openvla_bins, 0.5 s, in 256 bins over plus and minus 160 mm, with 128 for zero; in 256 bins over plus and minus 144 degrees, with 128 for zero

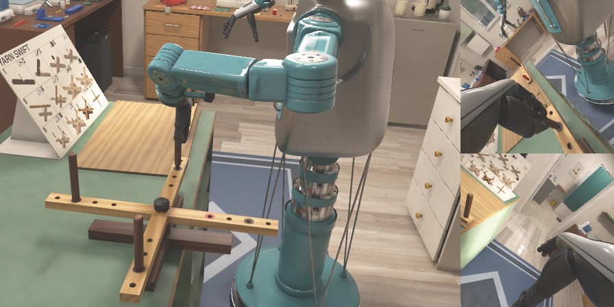R 42 -438 1783, -8 89 46, -98 -15 14, 96, tips 15 -12 123, 21 106 124, 4 106 125. L -117 -35 1100, -10 90 41, -6 41 -91, 7, tips 15 -33 124, 24 -53 125, 6 -58 126. Base. Camera 1436, 8 -89 -46

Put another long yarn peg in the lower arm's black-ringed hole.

128 128 128 128 128 128 255 128 128 128 128 128 128 128 128 128 127 135 132 128 128 128 0 128 128 128 128 128 128 128 128 128 128 128 128
